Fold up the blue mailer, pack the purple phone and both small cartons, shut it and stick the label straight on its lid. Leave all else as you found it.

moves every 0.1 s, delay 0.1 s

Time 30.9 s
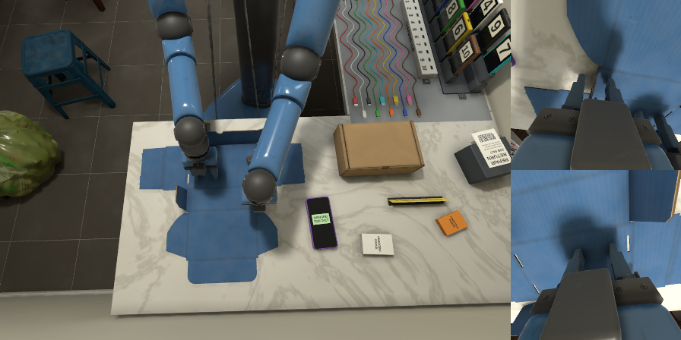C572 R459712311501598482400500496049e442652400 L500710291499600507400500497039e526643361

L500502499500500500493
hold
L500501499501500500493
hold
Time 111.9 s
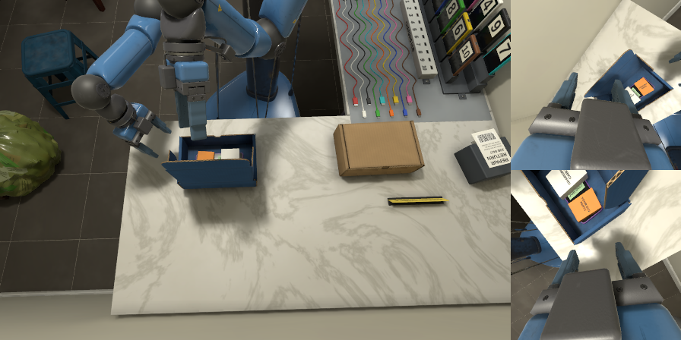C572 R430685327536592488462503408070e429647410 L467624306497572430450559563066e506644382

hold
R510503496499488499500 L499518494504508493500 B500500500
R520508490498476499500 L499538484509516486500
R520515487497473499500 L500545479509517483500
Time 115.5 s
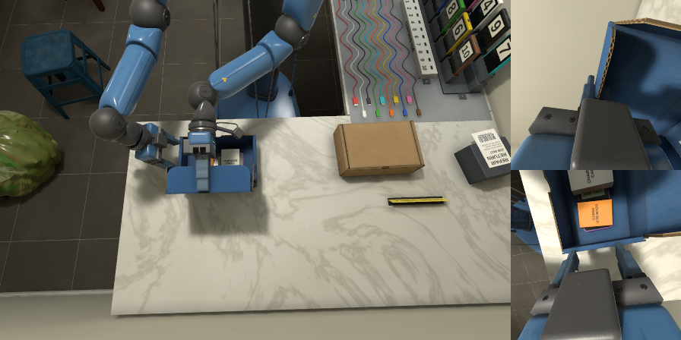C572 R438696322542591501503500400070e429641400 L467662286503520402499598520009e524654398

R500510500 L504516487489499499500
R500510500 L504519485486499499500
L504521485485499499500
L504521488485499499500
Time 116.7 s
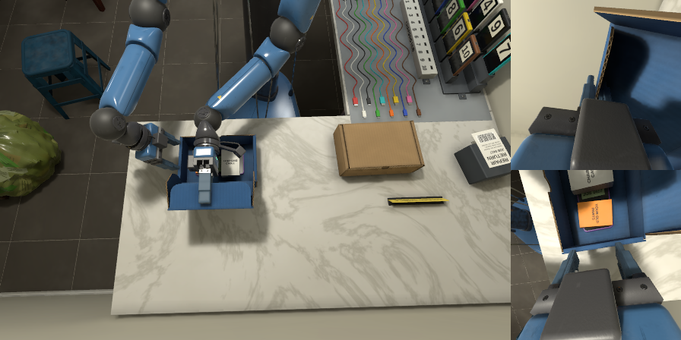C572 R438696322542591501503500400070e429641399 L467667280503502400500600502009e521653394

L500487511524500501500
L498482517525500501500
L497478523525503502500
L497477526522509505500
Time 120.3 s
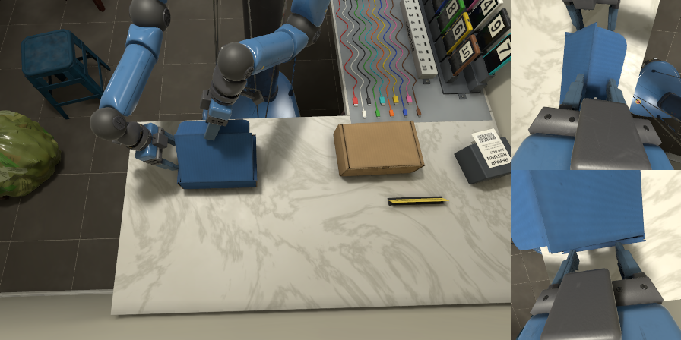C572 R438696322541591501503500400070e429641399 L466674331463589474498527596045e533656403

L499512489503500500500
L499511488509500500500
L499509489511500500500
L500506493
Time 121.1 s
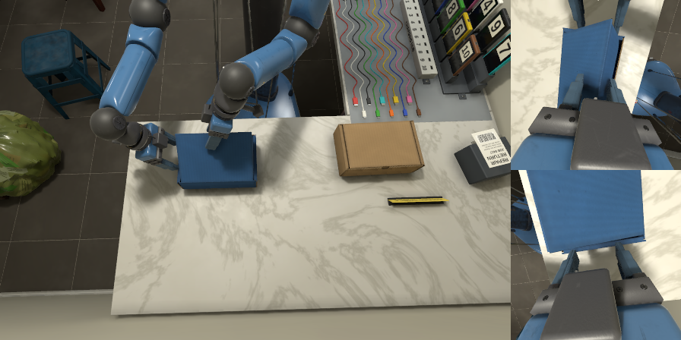C572 R438696322542591501503500400070e429641399 L466679328463591484498517599045e530655398

L500510501497499500500
L500514504495499499500
L500516505494500499500
L499516507495500500500
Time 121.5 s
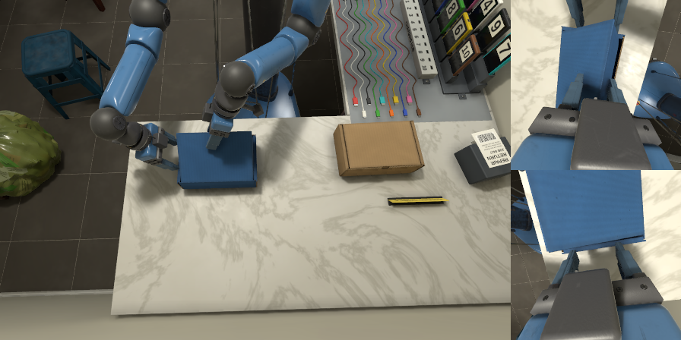C572 R438696322542591501503500400070e429641399 L466682329463590479498522598046e532656402

L499514510500500500500
L499513512504500500500
L499514510506500500500
L499516507506500500500
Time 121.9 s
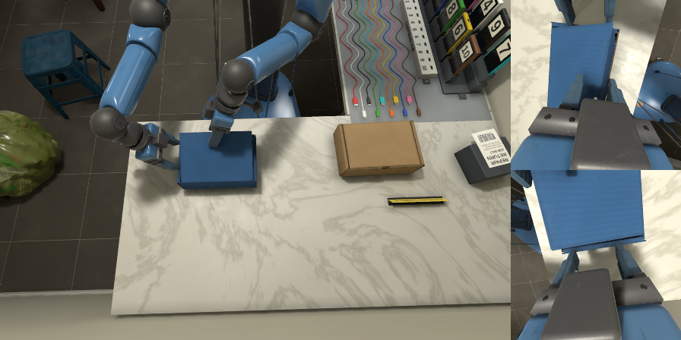C572 R438696322541591501503500400070e429641399 L466688334463590478498523597045e536657407

L499517504505500500500
L500517501
L500512499502500500500
L500507498
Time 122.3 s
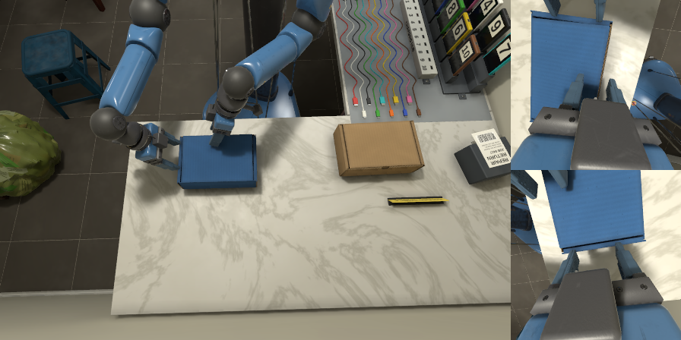C572 R438696322542591501503500400070e429641399 L466694336463591483498517598045e536657408

L499503498
hold
hold
R500498500 L499489498
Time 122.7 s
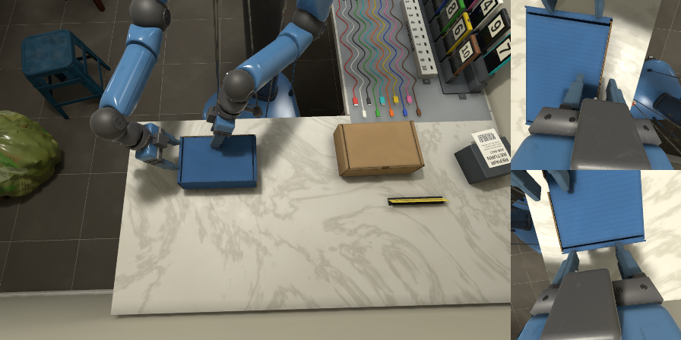C572 R438696322541591501503500400070e429641399 L466695336463591484498517599044e536657408

R501487500501503502500 L503478498501498500500
R502484497500515503500 L523474499505488500500
R503488496500528505500 L544475502509477500500
R505490497501533506500 L555476503511471501500
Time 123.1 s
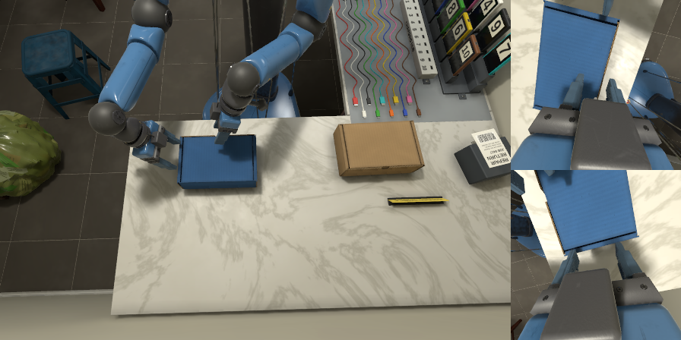C572 R439692321537593493481501402070e431644404 L476685335466592484480510598044e537657409

R505491496502534506500 L559478501512470503500
R504493495503534506500 L560482498512470504500
R503494494503535505500 L560485495511470505500
R503494494504535504500 L560488493510469506500
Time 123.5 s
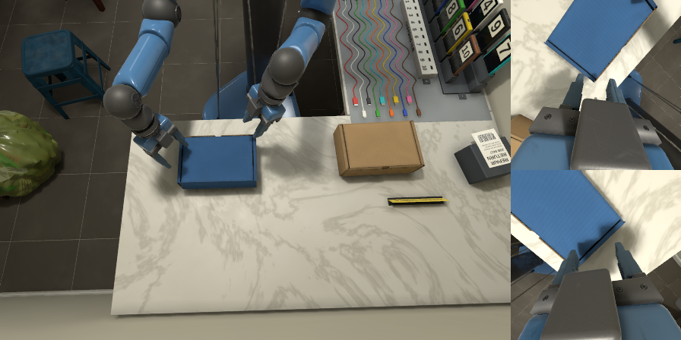C572 R440688320523596483440500420070e434646407 L499677335467593485444493582044e540657412

R503494495505534504500 L561491494509469507500
R503492495505534503500 L561494495508470509500
R504492495505534503500 L562496495507470510500
R504493495506534502500 L562498496506470510500
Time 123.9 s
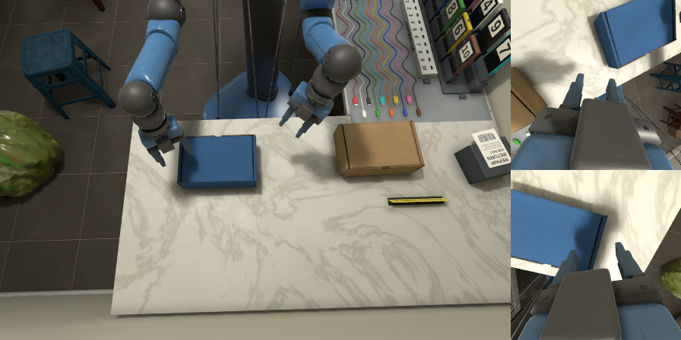C572 R442685317506598482405500468070e439645405 L529673332462590480413473542044e541657414

R503494496506532501500 L562499497504470510500
R502496497503520500500 L562500499503469511500
R500498499501507500500 L562501502501469511500
L562501504499469511500
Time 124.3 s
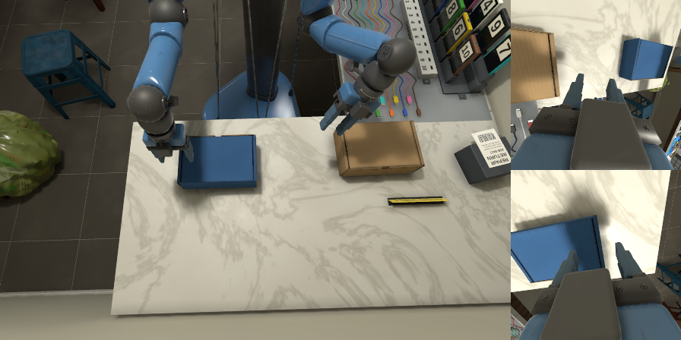C572 R443683315500599486400500498070e441643401 L552673332459585468409458504044e541657414

R500500501 L563501506498469511500
L564502507497469511500
L564503508496469511500
L565504508494468510500
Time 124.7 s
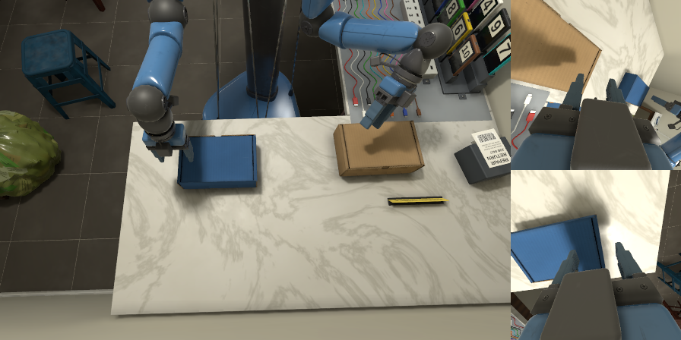C572 R443683316500599486400500498070e441643401 L583673335466575444429440463044e543657412

L565504509492468509500
L565505511491468508500
L566506511490467507500
L566507511489466505500
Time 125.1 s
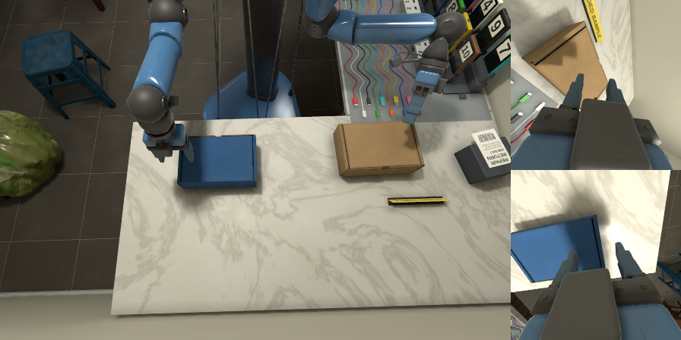C572 R443683315500599486400500498070e441643401 L612675339489563423461426445044e546657412

L566508511488467504500
L566510511487467502500
L566512511487466501500
L565516510487466499500
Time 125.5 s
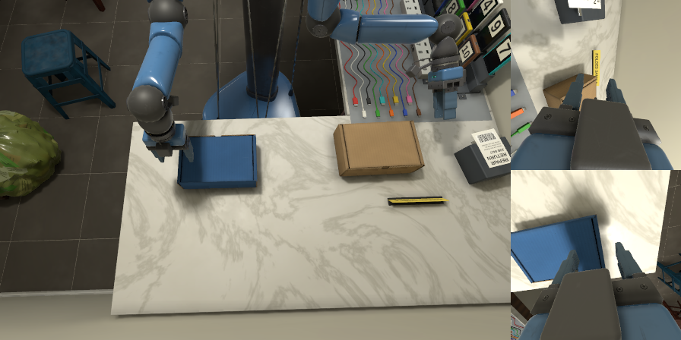C572 R443683315500599486400500498070e441643401 L636678343521550416488416447044e547657412

L564519509487467497500
L559522508488469496500
L550522507490472496500
L529515505495482497500
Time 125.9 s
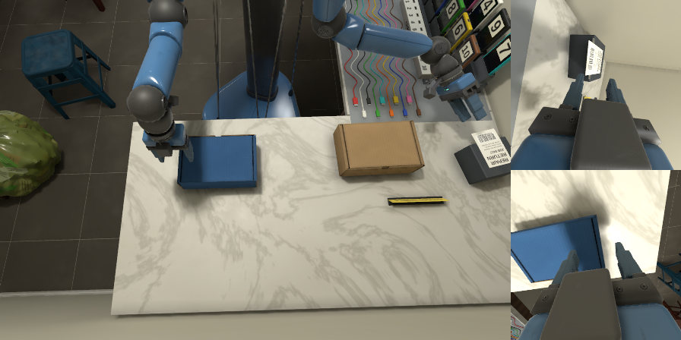C572 R443683315500599486400500498070e441643401 L663687347560533427506407463044e551656411

L510506502
hold
hold
hold
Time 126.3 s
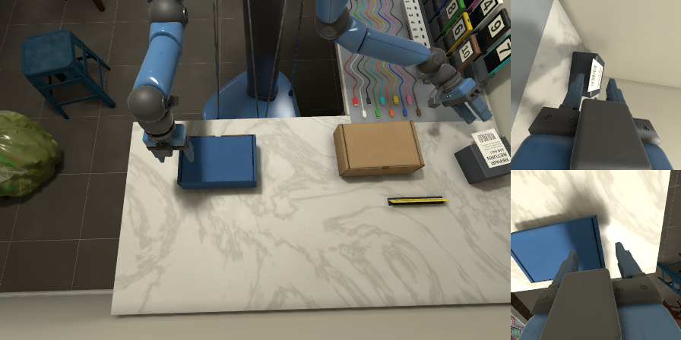C572 R443683315500599486400500498070e441643401 L668689347568530433508406466044e553656410

hold
L500501500
hold
hold
hold
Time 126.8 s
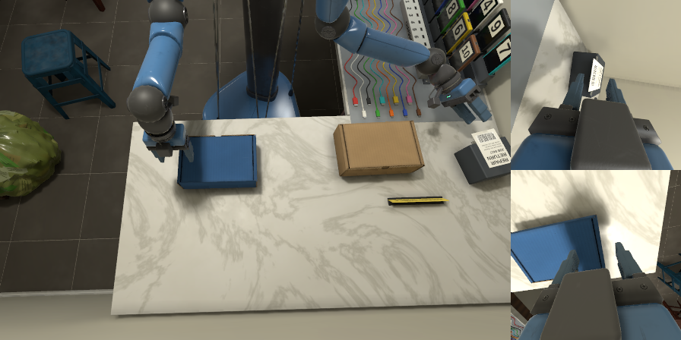C572 R443683315500599486400500498070e441643401 L668689347568530433508406466044e553656410

L503505494500499500500
L508509487500498500500
L510507484500498500500
L509503485
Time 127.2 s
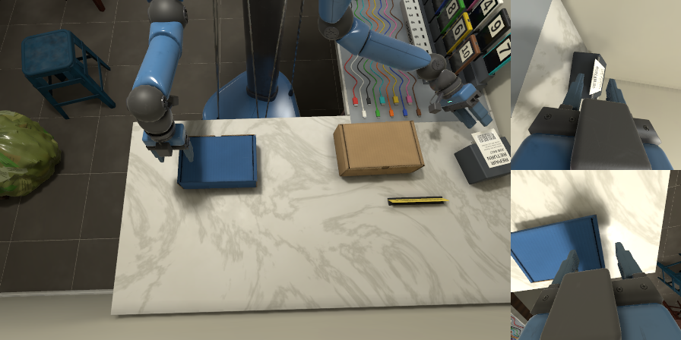C572 R443683316500599486400500498070e441643401 L670692344569530434509406466044e555656409

L507501488
L506501489
L504500494
hold
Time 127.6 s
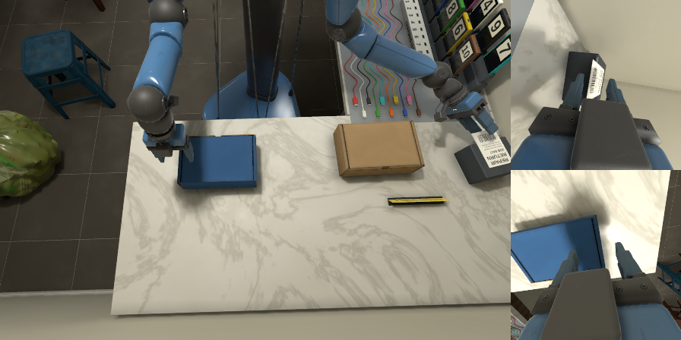C572 R443683315500599486400500498070e441643401 L673693338569530435509406466044e561654406

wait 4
L500499500
hold
hold
hold
R500499500500500500460 L500500501500500500460
R500499500500500500460 L500500501500500500460
R500500500500500500460 L500500500500500500460
L500499500
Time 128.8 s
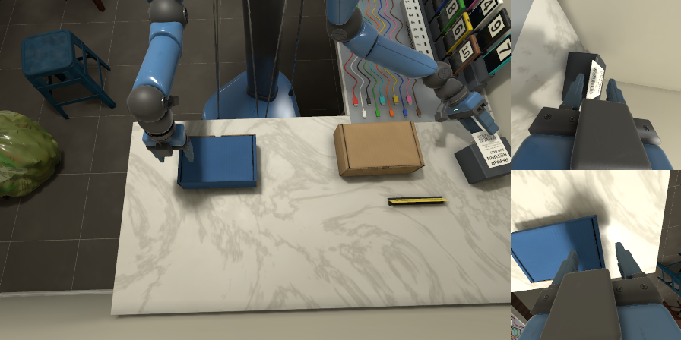C572 R443683315500599486400500498062e441643401 L673693338569530435509406466037e561655406

R500500500500500500473 L500499500500500500471
hold
hold
hold
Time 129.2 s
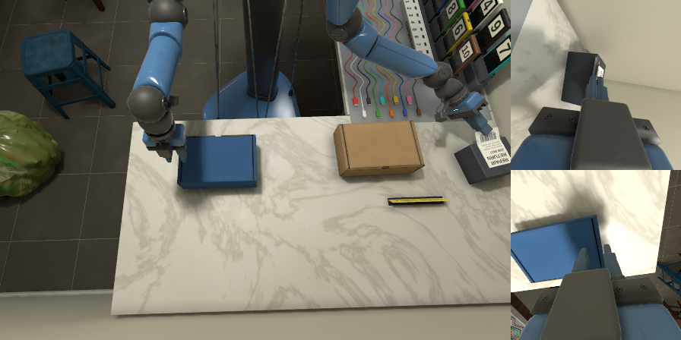C572 R443683315500599486400500498030e441643401 L673692338569530435509406466000e561655406

L500495499
L501486496
L502480494
L502478492
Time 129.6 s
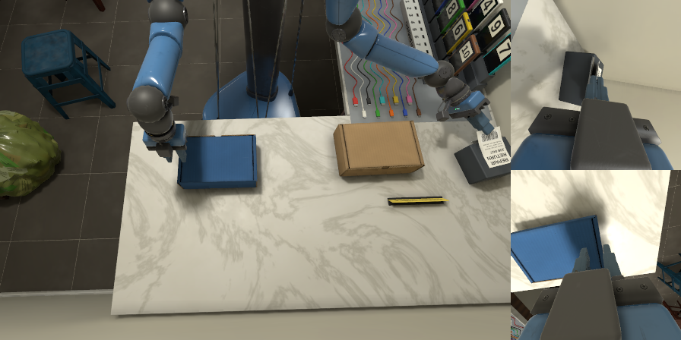C572 R443683315500599486400500498028e441643401 L673690338569530435509406466000e560655406

L502478492
L502478494
L502477496
L501477497
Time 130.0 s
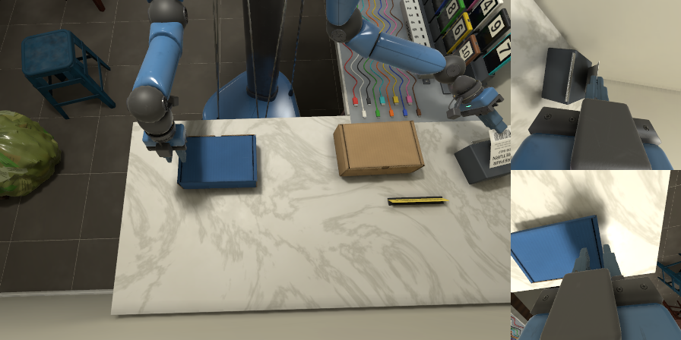C572 R443683315500599486400500498028e441643401 L674679334569530435509406466000e561654405

L485479494500506500500
L458482490501517500500
L439486488502525500500
L433488487502528500500
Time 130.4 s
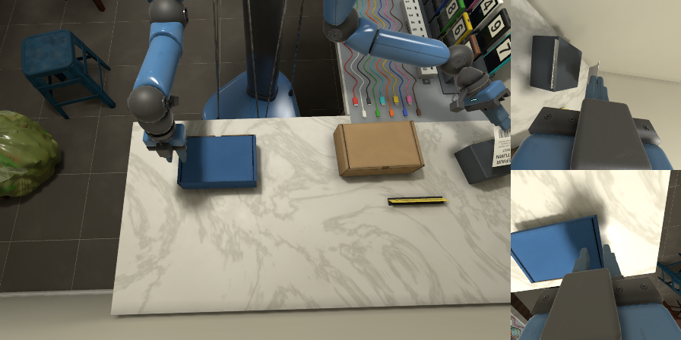C572 R443683315500599486400500498028e441643401 L666671332561531427505407464000e557655407

L432490487501528500500
L432492487501529500500
L432493487502529500500
L431494487502529499500
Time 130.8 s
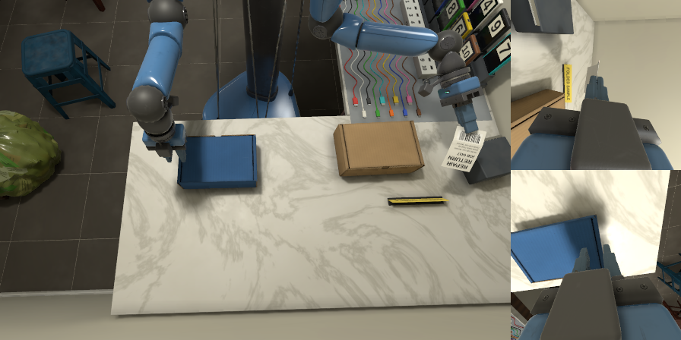C572 R443683315500599486400500498028e441643401 L636667326527534410490408463000e548657411

L430495489501529499500
L430494490501529499500
L430494491501529499500
L431494493501529499500
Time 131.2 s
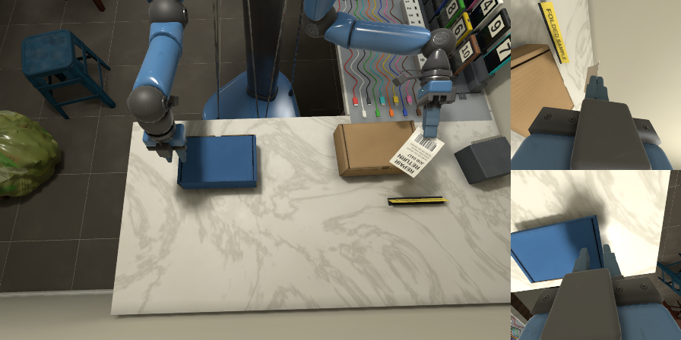C572 R443683315500599486400500498028e441643401 L606664321488536408473409468000e544657413

L431495494501528499500
L431496495501528499500
L432497496501528499500
L432497497500528498500
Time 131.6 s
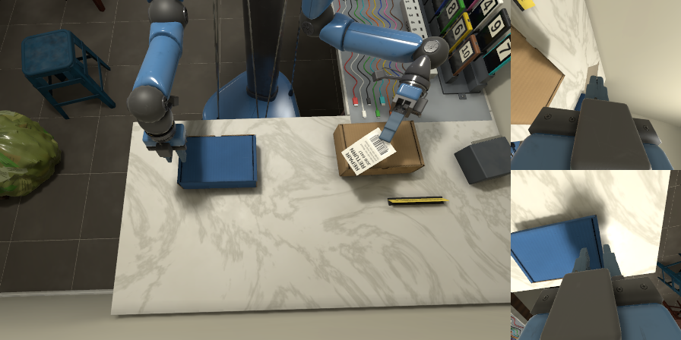C572 R443683315500599486400500498028e441643401 L572662318449539424459411481000e542657413

L433497498500526499500
L434498499500522499500
L435499500500516499500
L435500502
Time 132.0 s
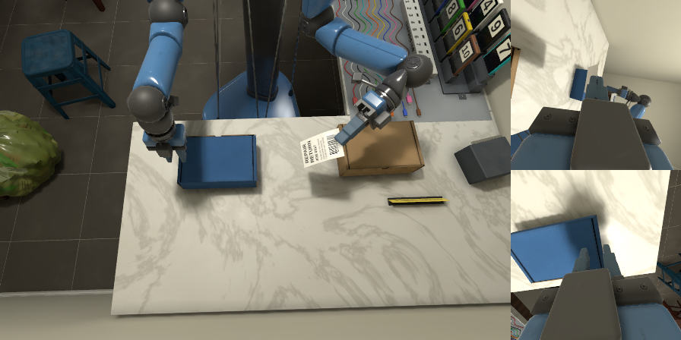C572 R443683315500599486400500498028e441643401 L543662317427542446453412496000e541657413

L436502503
L436503503
L437506503499500501500
L438508503
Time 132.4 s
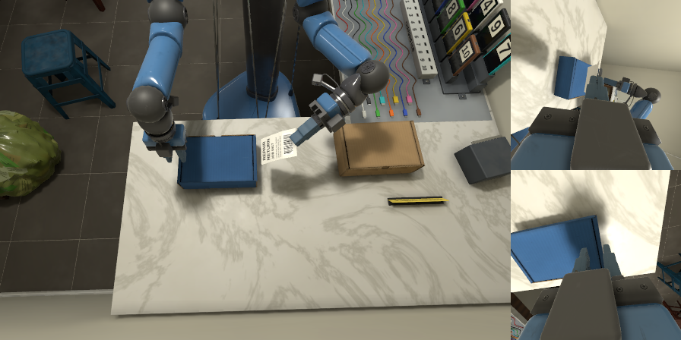C572 R443683315500599486400500498028e441643401 L515663318425542449452412498000e538656425

L438511503
L439514503
L442518502
L446520500
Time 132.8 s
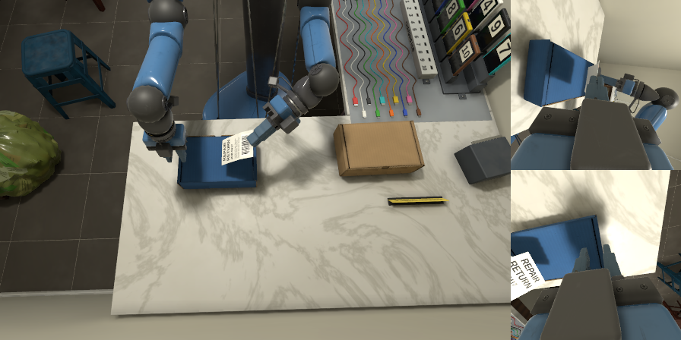C572 R443683315500599486400500498028e441643401 L488668320425541449453412498000e543656428

L460517500
L481508501
L496502500
hold
